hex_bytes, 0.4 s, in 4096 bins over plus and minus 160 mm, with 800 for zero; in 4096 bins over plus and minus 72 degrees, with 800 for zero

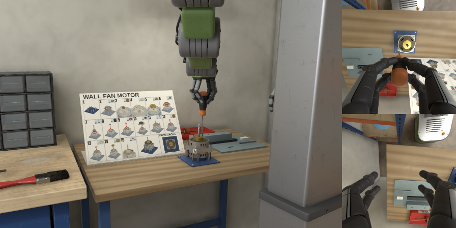R 492 217 1299, 0 100 0, -87 -1 -49, 90, tips 18 -53 146, 18 53 147, -18 53 147, -18 -53 147. L 135 180 1249, 0 100 0, -92 0 -40, 7, tips 18 12 145, 18 -11 145, -18 -10 145, -18 12 146. Base. Camera 423, 0 19 98, 100 -1 0

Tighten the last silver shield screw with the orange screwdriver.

80080080080080080046D8008008008008008008008008008008008007FC80681C7FE80235DFFF800800800800800800800800800800800800800800800
